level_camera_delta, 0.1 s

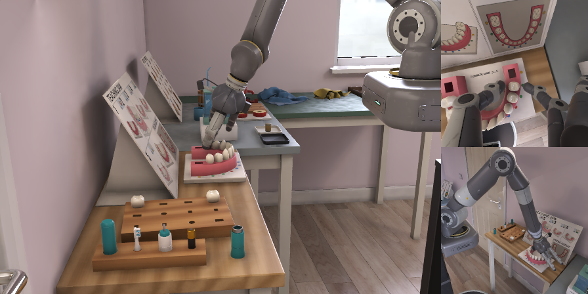R -37 361 1304, -42 90 14, 22 -5 97, 35, tips 0 -30 176, 30 124 158, 0 28 178, -30 124 158. Base. Camera 435, 0 28 96, 100 2 0

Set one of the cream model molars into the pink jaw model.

R501487494500500500501i500500500m500500500r500500500 B500500500
